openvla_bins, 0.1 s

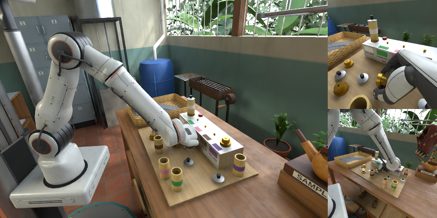R 61 166 895, -27 54 80, 83 -29 48, 35, tips 21 28 176, 22 105 178, 9 62 105, -14 57 94, -30 55 85. Base. Camera 568, -7 -91 -42

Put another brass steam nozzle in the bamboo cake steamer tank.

128 128 128 128 128 128 54 128 128 128 128 128 128 128 128 128 128 128 128 128 128 128 128 128 128
